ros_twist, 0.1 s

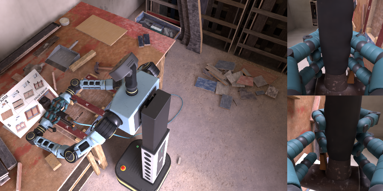R 537 222 1030, -1 98 -19, 0 19 98, 57, tips 19 -36 131, 19 37 131, -19 38 131, -19 -38 131. L 518 229 1038, 3 -100 3, -1 -3 -100, 33, tips 19 25 130, 19 -24 130, -19 -22 130, -19 24 130. Base. Camera -424 648 2382, 31 -50 -81, -85 -52 -1

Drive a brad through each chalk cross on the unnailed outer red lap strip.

right_twist: {linear: {x: 0.000, y: 0.000, z: 0.000}, angular: {x: 0.00, y: 0.00, z: 0.00}}
right_gripper: {position: 0.057}
right_thumb: {thumb_x: 0.000, thumb_y: 0.000, thumb_z: 0.000}
right_index: {index_x: 0.000, index_y: 0.000, index_z: 0.000}
right_middle: {middle_x: 0.000, middle_y: 0.000, middle_z: 0.000}
right_ring: {ring_x: 0.000, ring_y: 0.000, ring_z: 0.000}
left_twist: {linear: {x: 0.000, y: 0.000, z: 0.000}, angular: {x: 0.00, y: 0.00, z: 0.00}}
left_gripper: {position: 0.018}
left_thumb: {thumb_x: 0.000, thumb_y: 0.000, thumb_z: 0.000}
left_index: {index_x: 0.000, index_y: 0.000, index_z: 0.000}
left_middle: {middle_x: 0.000, middle_y: 0.000, middle_z: 0.000}
left_ring: {ring_x: 0.000, ring_y: 0.000, ring_z: 0.000}
cmd_vel: {linear: {x: 0.000, y: 0.000}, angular: {z: 0.00}}
